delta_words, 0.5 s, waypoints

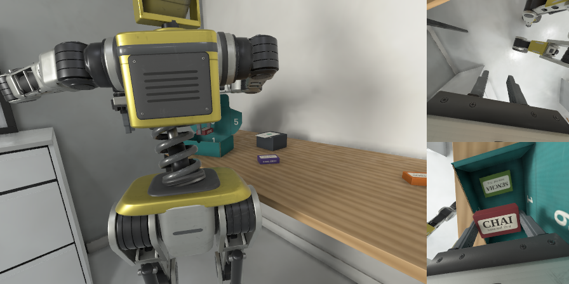R -59 206 1050, 0 100 0, 48 0 88, 84. L -323 124 749, 0 100 -1, 13 -1 -99, 40. Base. Camera 326, -2 25 97, 100 6 0

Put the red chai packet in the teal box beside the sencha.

R right 5 down 44 away 9 ccw 1 close 2 B500500500
